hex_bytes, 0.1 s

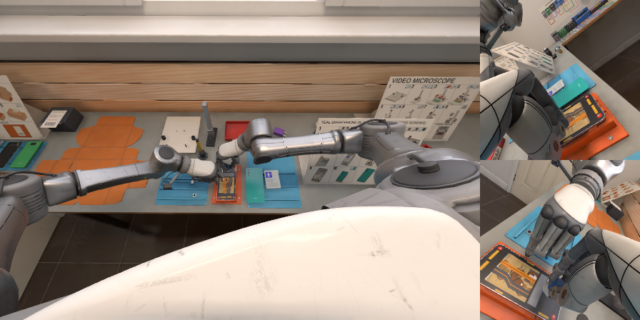R -50 657 346, -4 100 -3, -100 -4 1, 4, tips 17 38 133, 26 58 135, 6 59 134, -11 40 68. L -95 679 283, 30 95 -1, -95 30 1, 0, tips 23 -48 87, 19 -52 135, 6 -47 80, -11 -44 71. Base. Head -18 60. Camera 743, 0 87 50, 100 0 0

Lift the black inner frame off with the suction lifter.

8028078027FC8087FEFFF8008008008008008008008008008008008007FF7E9826800800800FFF800800800800800800800800800800800800800800800800800
